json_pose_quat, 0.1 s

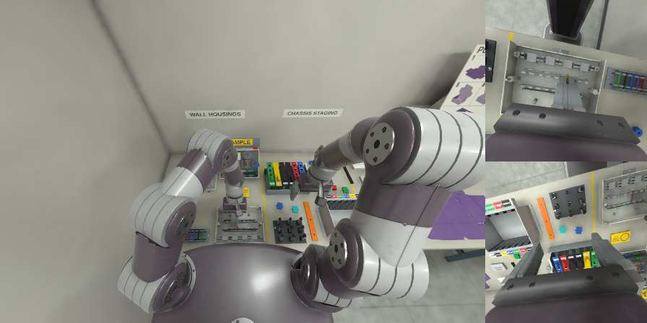R 321 -239 255, 0 0 -100, 0 100 0, 94. L 284 32 82, -42 1 -91, -2 100 2, 3. Base. Head 0 52. Camera 18 -1 846, 62 0 -78, 0 -100 0
{"right": {"position": [0.321, -0.239, 0.255], "rotation": [0.001, 0.000, -1.000, 0.001], "gripper": 0.094}, "left": {"position": [0.284, 0.032, 0.082], "rotation": [0.217, 0.011, -0.976, -0.007], "gripper": 0.003}, "base": [0.000, 0.000, 0.000], "head": [-0.001, 0.899]}

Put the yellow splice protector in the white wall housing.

{"right": {"rotation": [0.000, 0.000, -1.000, 0.000]}, "left": {"position": [0.290, -0.015, 0.073], "rotation": [0.217, 0.012, -0.976, -0.001], "gripper": 0.000}, "base": [0.000, 0.000, 0.001]}
